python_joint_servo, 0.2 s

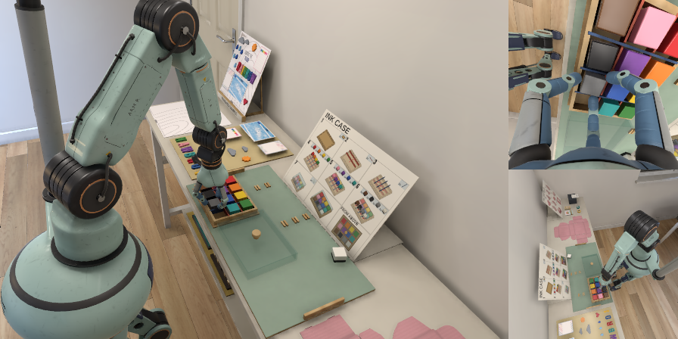R joints -23 28 131 -8 11 44, 326 153 46, 4 4 -100, 97 -24 3, 43, tips 0 -29 146, 27 15 146, -25 15 146. Torso joints 290. Base. Camera 12 -705 836, 38 71 -59, 90 -44 4
arm.servo_j([-0.399, 0.495, 2.289, -0.137, 0.195, 0.773])
arm.gripper.move(0.043)
arm.move_thumb(0.000, -0.029, 0.146)
arm.move_index(0.027, 0.015, 0.146)
arm.move_middle(-0.025, 0.015, 0.146)
torso.move(0.290)
base.move(0.000, 0.000, 0.000)

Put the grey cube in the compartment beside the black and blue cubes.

arm.servo_j([-0.399, 0.496, 2.289, -0.136, 0.195, 0.772])
arm.gripper.move(0.047)
arm.move_thumb(0.000, -0.031, 0.146)
arm.move_index(0.027, 0.016, 0.146)
arm.move_middle(-0.027, 0.016, 0.146)
